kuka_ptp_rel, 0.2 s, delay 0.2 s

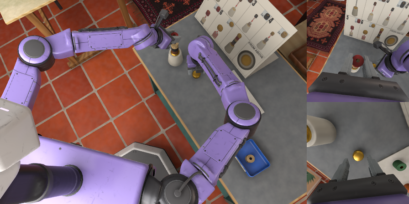R joints 74 33 83 68 -72 -84 -139, 590 -216 57, 0 0 -100, 33 -94 0, 54. L joints 95 7 68 72 59 41 36, 652 -100 214, 56 -41 -72, -59 -81 0, 31. Torso joints 755. Base. Camera 131 -242 1070, 25 17 -95, 25 -96 -11

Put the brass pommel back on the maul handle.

R: PTP_REL {A1 -0.47, A2 -0.86, A3 -0.08, A4 -1.53, A5 0.27, A6 0.01, A7 -0.68}
L: PTP_REL {A1 -0.43, A2 -0.16, A3 -0.19, A4 -0.14, A5 -0.54, A6 -0.29, A7 0.55}
L: GRIP(21.4)
